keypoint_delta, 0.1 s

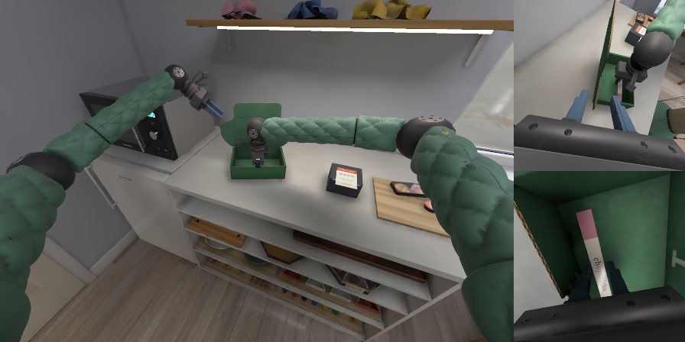R 5 541 677, 0 100 0, -2 0 100, 30. L -162 321 793, 71 70 0, 0 0 -100, 40. Base. Head 0 38. Camera 559, 0 62 78, 100 0 0

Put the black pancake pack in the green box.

R501467500 L500500501500501499500501499 B500500500 E500501
